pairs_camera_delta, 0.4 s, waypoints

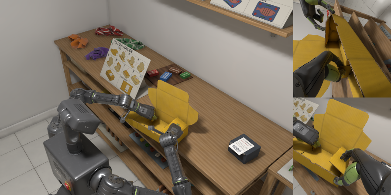R 126 204 1523, -8 46 89, 53 -73 42, 65, tips 15 7 125, 24 86 126, 6 87 124, -10 40 66, -22 39 60. L 30 123 1706, 35 28 90, -85 -30 43, 0, tips 15 -44 121, 19 -55 124, 8 -55 122, -10 -43 56, -22 -42 51. Base. Camera 2022, 0 -79 -61

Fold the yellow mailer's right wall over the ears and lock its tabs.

R: position x=-6 y=+7 z=+15 rotation rx=-23.9 ry=-1.3 rz=-6.1 grip=-12 thumb thumb_x=+0 thumb_y=+11 thumb_z=+0 index index_x=-1 index_y=-4 index_z=+0 middle middle_x=+1 middle_y=-6 middle_z=+0 ring ring_x=+0 ring_y=+0 ring_z=-2 little little_x=+1 little_y=+0 little_z=-2 | L: position x=-1 y=+8 z=+2 rotation rx=-0.8 ry=-0.1 rz=+0.9 thumb thumb_x=+5 thumb_y=-29 thumb_z=-17 index index_x=+1 index_y=+17 index_z=-8 middle middle_x=-3 middle_y=+13 middle_z=-6 ring ring_x=+0 ring_y=+0 ring_z=+0 little little_x=+1 little_y=+1 little_z=+1 | base forward=+0 left=+0 turn_left=+0.0
